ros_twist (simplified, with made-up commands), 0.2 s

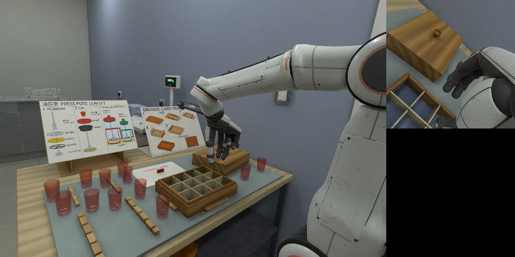R 476 -172 996, 0 -2 -100, 19 -98 2, 48, tips 21 32 176, 34 101 178, 9 101 178, -14 57 94, -30 55 84. Base. Camera 4 405 1278, 71 -66 -23, -67 -74 6

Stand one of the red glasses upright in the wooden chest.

twist: {linear: {x: -0.039, y: -0.219, z: 0.001}, angular: {x: 0.06, y: 0.03, z: 0.29}}
gripper: {position: 0.049}
thumb: {thumb_x: 0.000, thumb_y: 0.000, thumb_z: 0.000}
index: {index_x: 0.000, index_y: 0.000, index_z: 0.000}
middle: {middle_x: 0.000, middle_y: 0.000, middle_z: 0.000}
ring: {ring_x: 0.000, ring_y: 0.000, ring_z: 0.000}
little: {little_x: 0.000, little_y: 0.000, little_z: 0.000}
cmd_vel: {linear: {x: 0.000, y: 0.000}, angular: {z: 0.00}}
